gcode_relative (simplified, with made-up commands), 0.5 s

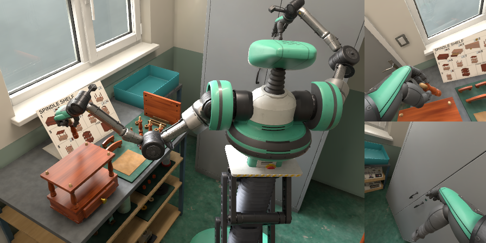R 556 -169 570, 0 1 -100, 100 0 0, 96, tips 15 -12 123, 21 106 124, 4 106 125, -13 107 122, -28 104 102. L 87 801 348, 26 -1 -97, -38 -92 -9, 17, tips 16 -34 122, 24 -67 125, 4 -64 123, -10 -40 66, -21 -39 60. Base. Camera -993 400 1112, 82 -5 -57, -4 -100 3

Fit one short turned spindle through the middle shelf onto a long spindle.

T2 G91 G1 X-97.9 Y51.3 Z22.8 A-0.4 B9.3 C12.3 S2.0
